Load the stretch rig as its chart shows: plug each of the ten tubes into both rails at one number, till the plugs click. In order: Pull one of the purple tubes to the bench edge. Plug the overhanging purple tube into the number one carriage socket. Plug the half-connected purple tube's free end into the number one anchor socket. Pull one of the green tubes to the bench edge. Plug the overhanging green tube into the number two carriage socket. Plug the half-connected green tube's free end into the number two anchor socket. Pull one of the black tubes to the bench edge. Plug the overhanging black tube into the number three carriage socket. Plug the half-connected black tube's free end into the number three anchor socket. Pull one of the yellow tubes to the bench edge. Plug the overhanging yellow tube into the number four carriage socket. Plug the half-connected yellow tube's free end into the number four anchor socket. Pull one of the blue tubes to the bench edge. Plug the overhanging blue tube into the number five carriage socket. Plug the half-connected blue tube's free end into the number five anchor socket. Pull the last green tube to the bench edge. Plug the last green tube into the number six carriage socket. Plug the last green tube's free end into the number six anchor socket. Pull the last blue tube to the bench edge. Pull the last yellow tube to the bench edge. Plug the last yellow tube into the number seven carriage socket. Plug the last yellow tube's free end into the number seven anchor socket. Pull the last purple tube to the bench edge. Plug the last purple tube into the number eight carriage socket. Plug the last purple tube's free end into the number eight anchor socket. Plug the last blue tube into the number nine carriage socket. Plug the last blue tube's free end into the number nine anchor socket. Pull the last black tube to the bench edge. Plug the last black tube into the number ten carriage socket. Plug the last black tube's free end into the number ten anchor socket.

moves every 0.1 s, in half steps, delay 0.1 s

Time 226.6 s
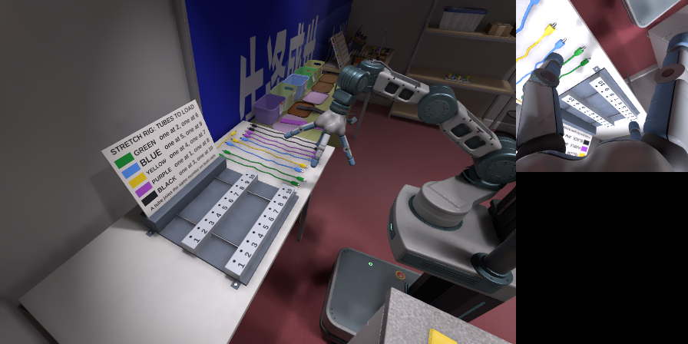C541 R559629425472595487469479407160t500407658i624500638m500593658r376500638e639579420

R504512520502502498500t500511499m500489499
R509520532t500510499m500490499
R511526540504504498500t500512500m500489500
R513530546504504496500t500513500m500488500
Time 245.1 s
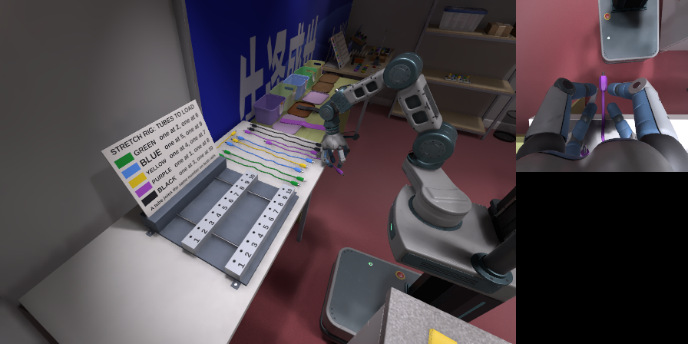C541 R599678470528595485407523472033t500474657i526500658m500526658r474500657e620565447

R510530494e502514506
R506518498
hold
hold
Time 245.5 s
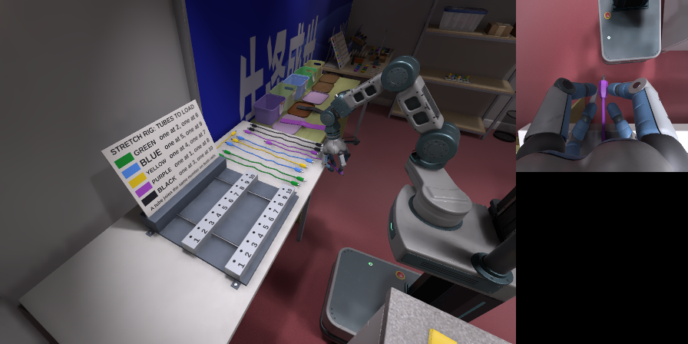C541 R600682469528595485407523472033t500474657i526500658m500526658r474500657e620567448

R500500500
hold
Rt500505500i495500500m500495500r505500500
hold
Rt500505500i495500500m500495500r505500500
Rt500505500i495500500m500495500r505500500
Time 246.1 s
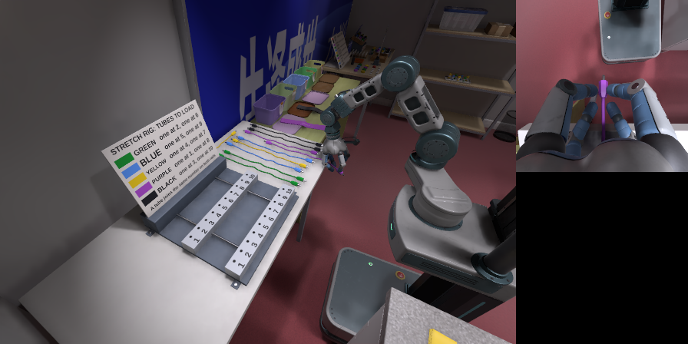C541 R600682469527595485407522472026t500478657i523500658m500523658r477500657e620567448

Rt500505500i495500500m500495500r505500500
Rt500505500i495500500m500495500r505500500
Rt500505500i495500500m500495500r505500500
Rt500505500i495500500m500494500r505500500
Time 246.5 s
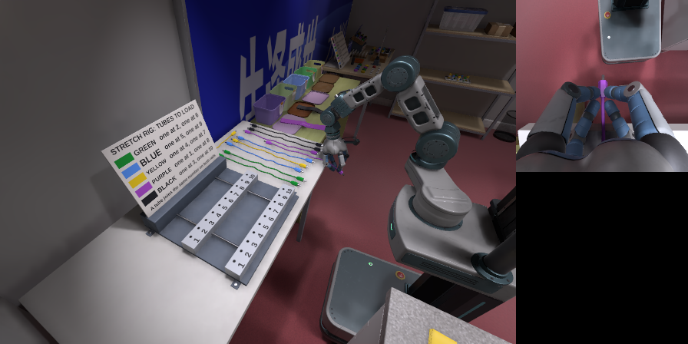C541 R600682469527595485407522472014t500484657i517500658m500517658r483500658e620567448

Rt500505500i495500500m500494500r505500500
Rt500505500i494500500m500493499r506500500
Rt500505500i494500500m500497499r507500499
Rt500506499i493500499r508500498
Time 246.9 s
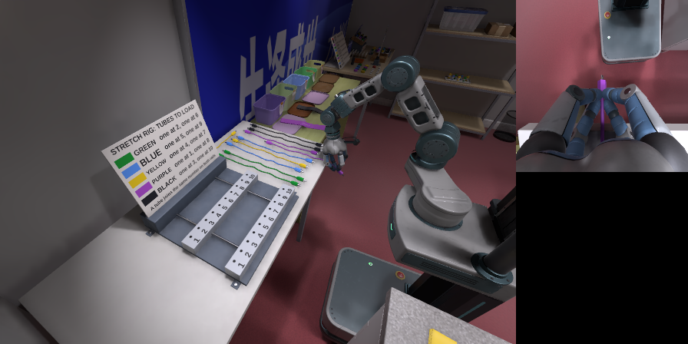C541 R600682469527595485407522472006t500489658i512500658m500515659r486500659e620567448

Rt500507499i492500499r504500498
Rt500506497i491500495m500490495r510500495
Rt500508495i488500493m500485493r514500493
Rt500509495i487500493m500485494
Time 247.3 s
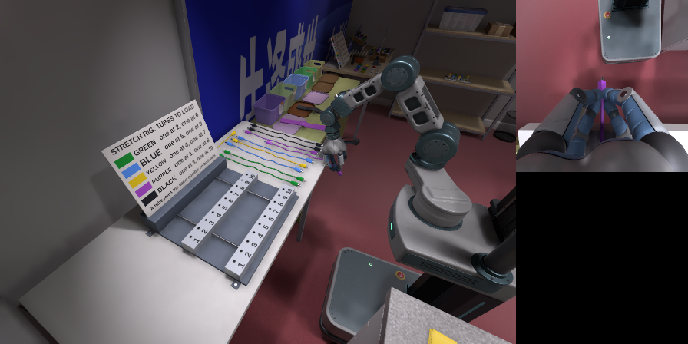C541 R600682469527595485407523472005t500491659i511500660m500514659r487500659e620567448

Rr514500494
Rt500508496i488500494
hold
hold
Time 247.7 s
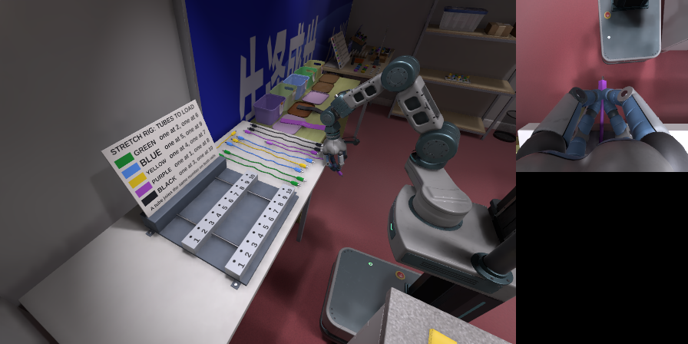C541 R600682469527595485407522472004t500491659i511500659m500514660r487500660e620567448

hold
hold
R502490498
R504478498
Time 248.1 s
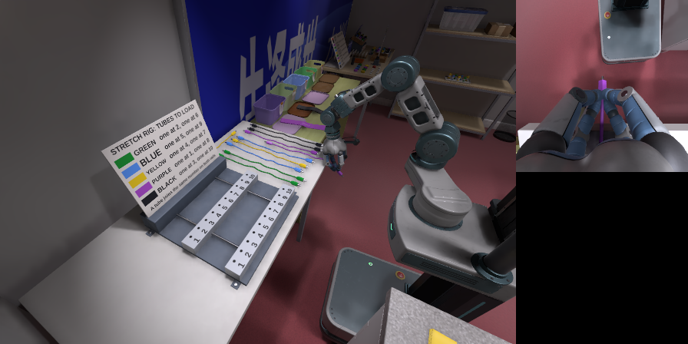C541 R600682469527595485407523472004t500491659i511500659m500514660r487500660e620566448

R508456496500500502500
R512434494500498502500
R516408490502492510500
R518388488504484518500
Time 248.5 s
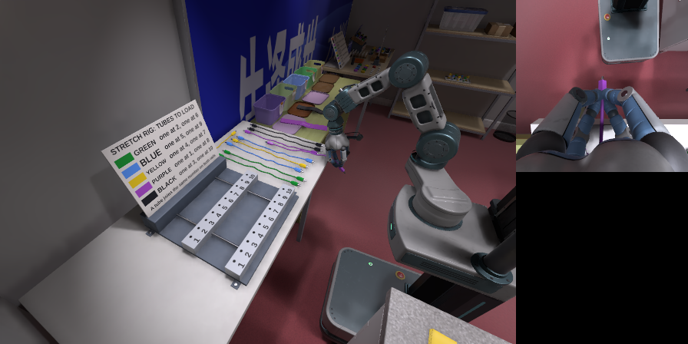C541 R602671468526596486407521471004t500491659i511500659m500514660r487500660e629558442

R524366486508478526500
R524354486513472530500
R526348486515470532500
R526348486515468532500
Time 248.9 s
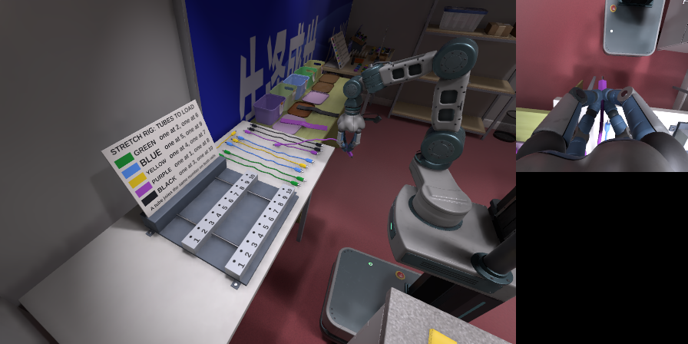C541 R605647466511599495409508458004t500491659i511500659m500514660r487500660e648549429

R522358484514464528500
R518374480516458524500
R510402476516450516500
R503428470514440510500
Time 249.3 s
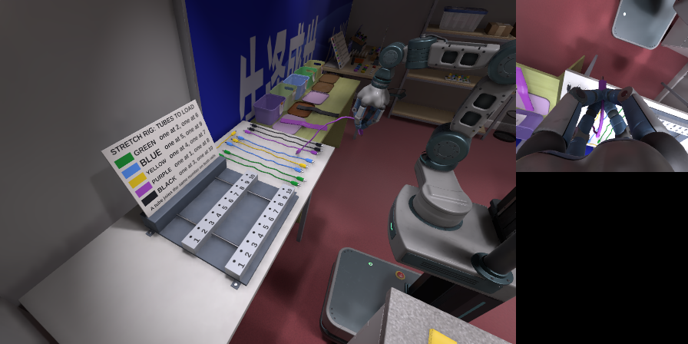C541 R610615462488599508426496433004t500491659i511500659m500514660r487500660e675548410

R495456464514430502500
R493478460514426496500e526504498
R489490456514422492500
R487494454512422492500
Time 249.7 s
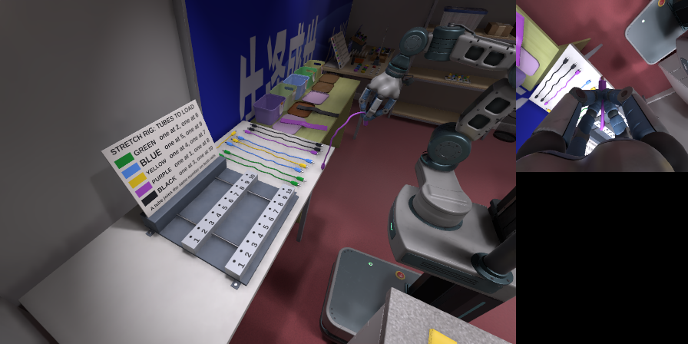C541 R609607455482598511461503408004t500491659i511500659m500514660r487500660e680549408

R481498446512428492500
R473506436510436492500
R463514423508446494500
R450522413506456494500
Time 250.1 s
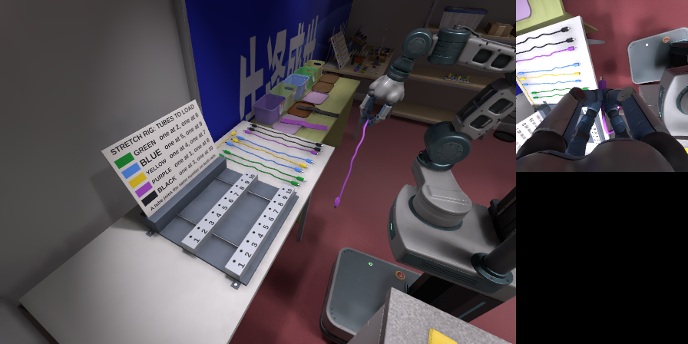C541 R605607444482598510512513402004t500491659i511500659m500514660r487500660e684551412

R440528399504466496500
R432534389502474496500
R430536383500478496500e416488527
R428536383500478498500e406486506
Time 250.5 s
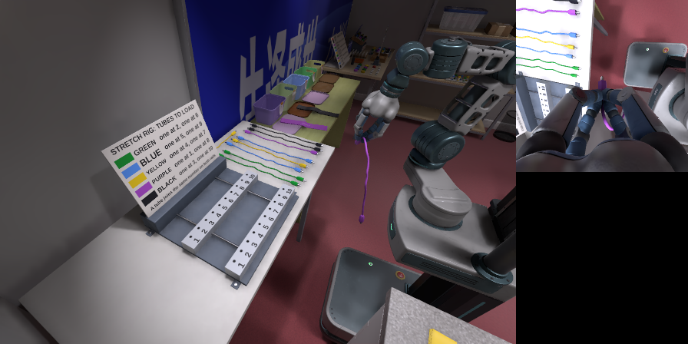C541 R592613421484598509540515410004t500491659i511500659m500514660r488500660e670549425

R428536383498478498500
R428538383498478498500
R428538383498480498500
R428538381498480498500
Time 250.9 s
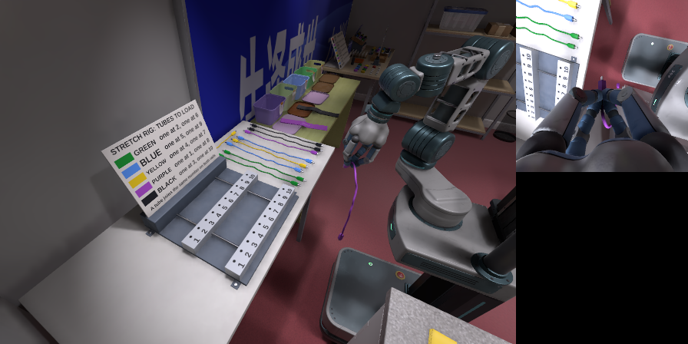C541 R577621396485599508555515418004t500491659i511500659m500514660r488500660e647547421

R428538383498478498500
R426538385498478498500
R426538385498480500500
R426538383498480500500
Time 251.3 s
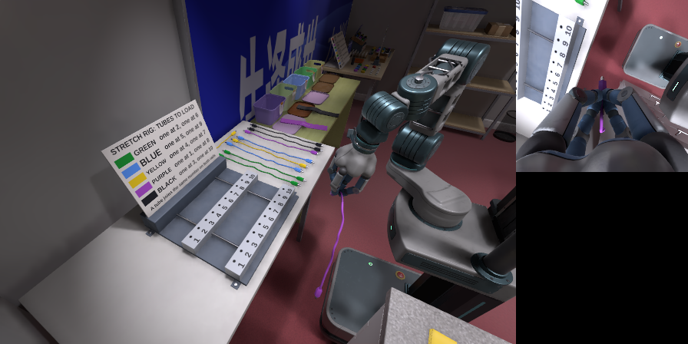C541 R562629372486599506567514427004t500491659i511500659m500514660r488500660e625548407

R426538383498478500500
R424538387498478498500t500509496i487500494m500485493r514500493
R420538397494484498500t500510495i486500492m500484492r515500492e415542423
R412536412486488496500t500508496i488500494m500486493r513500493
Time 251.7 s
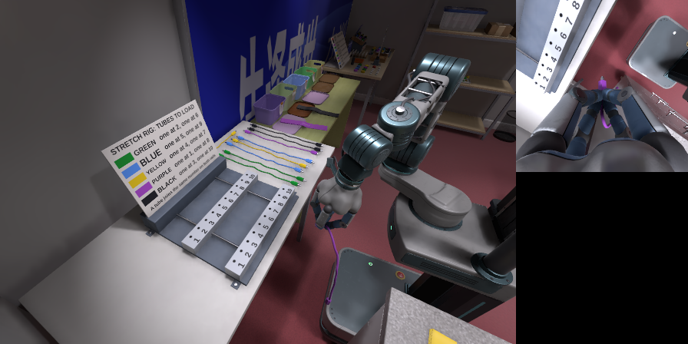C541 R549636351487599504577513437004t500491659i511500659m500514660r488500660e610552394

R403534438478496494500
R391532460470502491500
R384528482464510489500
R380518504460516491500
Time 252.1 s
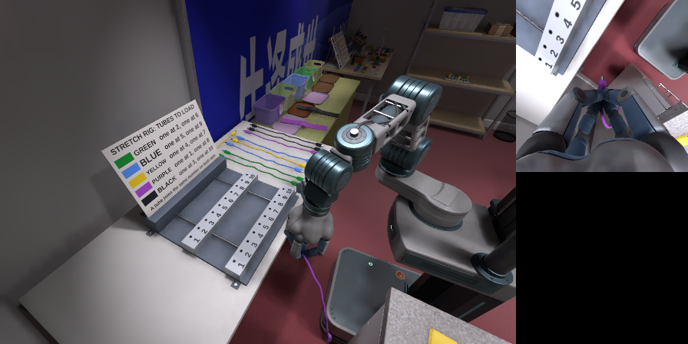C541 R530644335492599491580501440004t500491659i511500659m500514660r488500660e591562384

R374508524458522493500
R373500536460526493500
R375498544462528493500
R385500544466528495500e409570536
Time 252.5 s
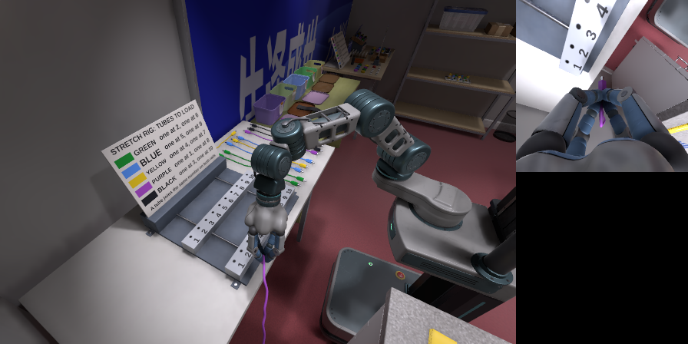C541 R506646336495594467571480432004t500491659i511500659m500514660r488500660e570573389

R421516537474520496500e436558529
R458532525486512498500e468534517
R484524512
hold
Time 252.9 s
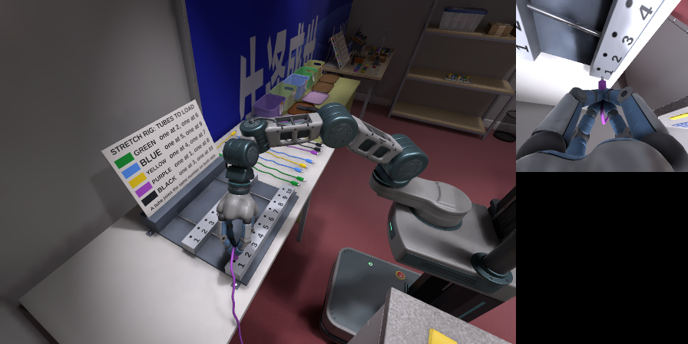C541 R489649342493587452560465428004t500491659i511500659m500514660r488500660e556583393

R496500506
R498498504498500500500
hold
hold
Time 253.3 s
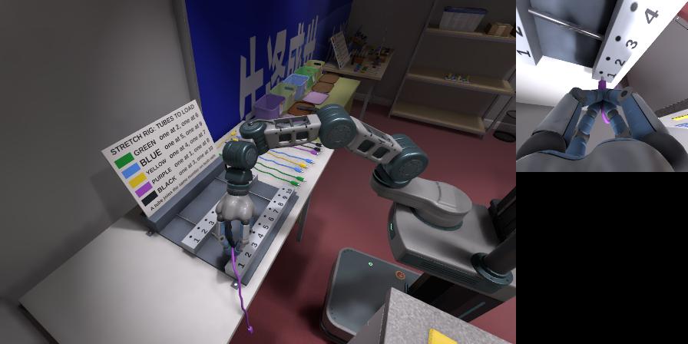C541 R488651343492587451560465428004t500491659i511500659m500514660r488500660e556584393

hold
hold
hold
R500500502
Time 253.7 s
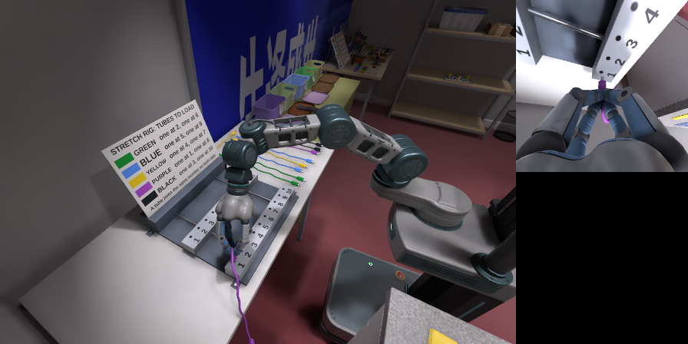C541 R488650343492587451560465428004t500491659i511500659m500514660r488500660e556584393

hold
hold
hold
R498508504
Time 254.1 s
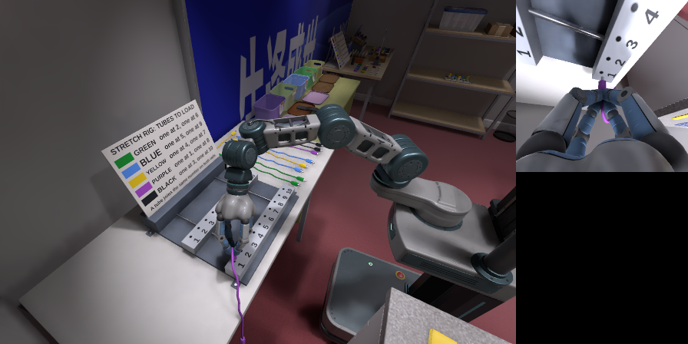C541 R488651343492587451560465428004t500491659i511500659m500514660r488500660e556584394

R498516508
R498518504
R498514494
R500512496
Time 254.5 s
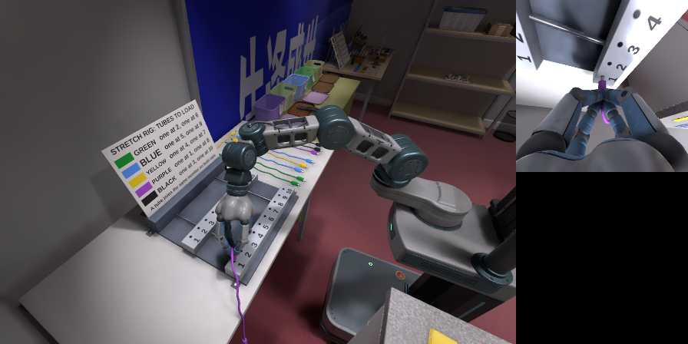C541 R488653344492587451559464428004t500491659i511500659m500514660r488500660e555585394

R502514504
R504520508
R502528506
R500534500
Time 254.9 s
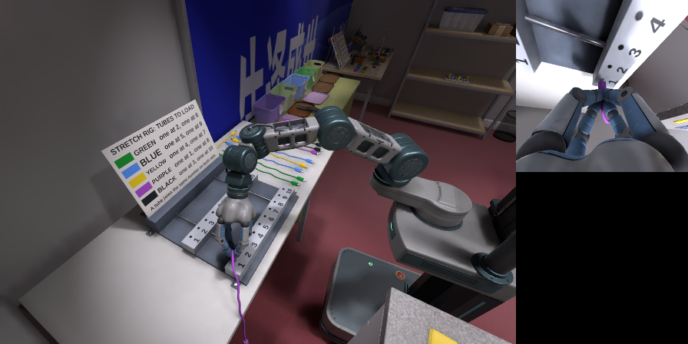C541 R488656344492587451560465428003t500491659i511500659m500514660r488500660e556586395

R500536502
R502532502
hold
hold
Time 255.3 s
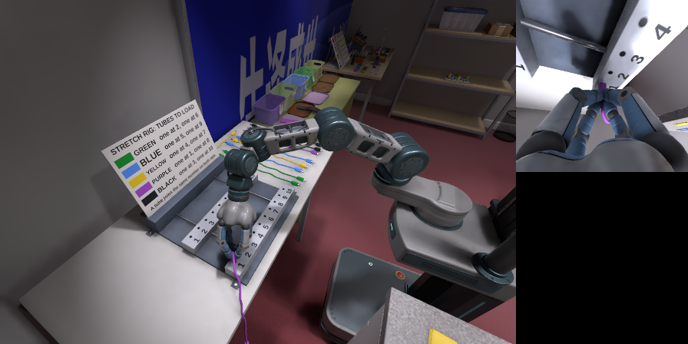C541 R488658344491586450560465428003t500491659i511500659m500514660r488500659e556587395

R500514500
R500504500
R500494500
R502488500
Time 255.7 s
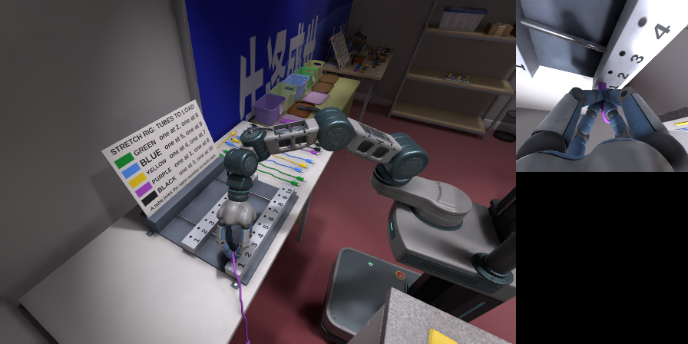C541 R488658344492586450560464428003t500491659i511500659m500514659r488500659e556587395

R502490500
Rt500509495i487500493r514500493
Ri486500492m500484492r515500492
Rt500510494i484500491m500483491r516500491
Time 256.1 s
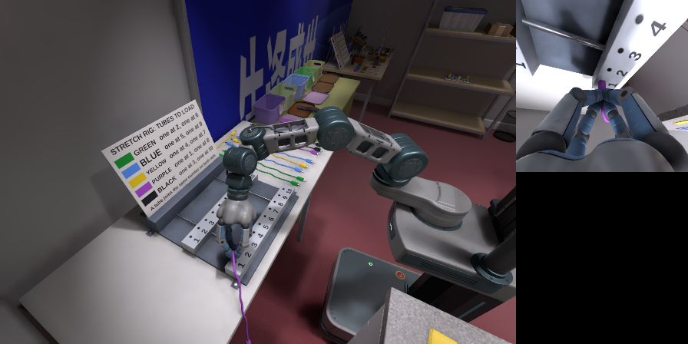C541 R488657344492587451559464428003t500491659i511500659m500514660r488500659e556586395

Rt500511494i483500491m500482491r518500491
Ri484500491r517500491
Rt500503497i492500494m500490494r509500494
R500496502t500490500i507500498m500504497r495500497
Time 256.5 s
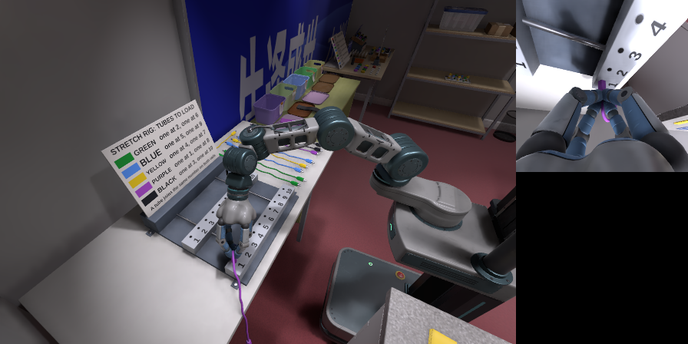C541 R488657344492587451559465428003t500491658i510500659m500514660r488500659e556586395

Rt500487499i515500499m500512498r487500498
Rt500486500i515500500m500512498r486500499
Rt500490500m500511499
Ri505500500m500505500r495500500
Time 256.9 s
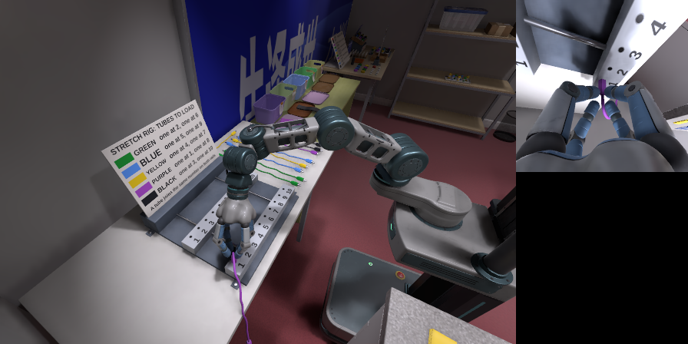C541 R488656344492587451560465428024t500479657i522500658m500523658r478500657e556586395

Rm500501500r499500500
Rm500499500
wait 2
R502496506
R506490514
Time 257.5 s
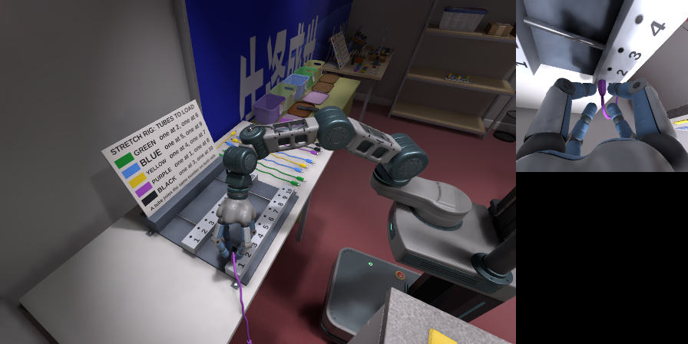C541 R488656344492587451560464428034t500474658i527500658m500527657r474500658e556586395

R510480524
R515474532
R523474532500504500500
R536480521500508500500
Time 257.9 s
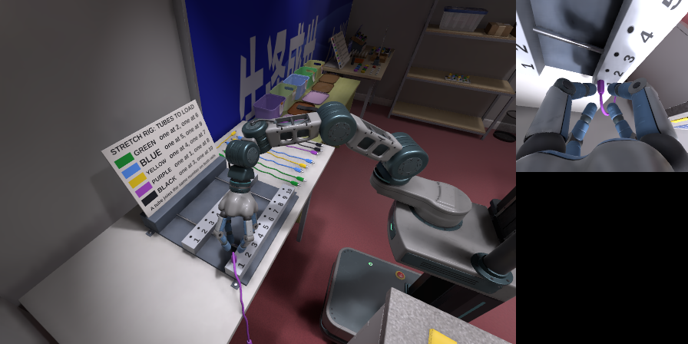C541 R490653348492587451559465428034t500474658i527500658m500527657r474500658e558583398

R560494495500518500500e574438511
R581510471500530500500e596428496
R599524454500538502500e608426484
R605530448498542502500e604438478
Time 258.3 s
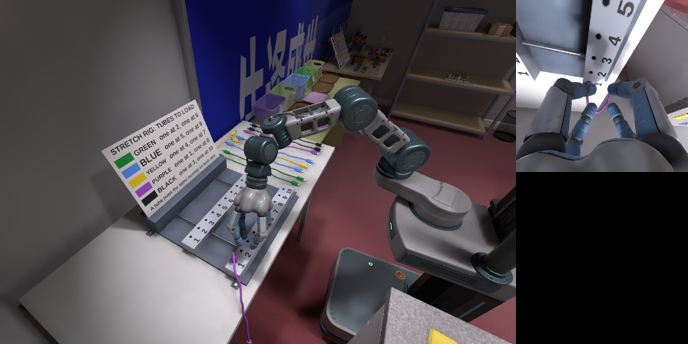C541 R503652347484586452547464419034t500474658i527500658m500527657r474500658e577568399

R595538444498544502500
R577548441498544502500
R553556439496544504500
R535562437496544506500
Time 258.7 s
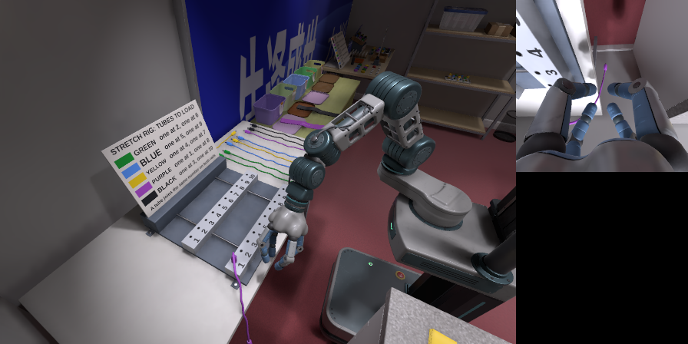C541 R521661335468585458520463409034t500474658i527500658m500527657r474500658e591562391

R517566440496544506500
R507564444494540506500
R501550456494530504500
R502532472496518504500
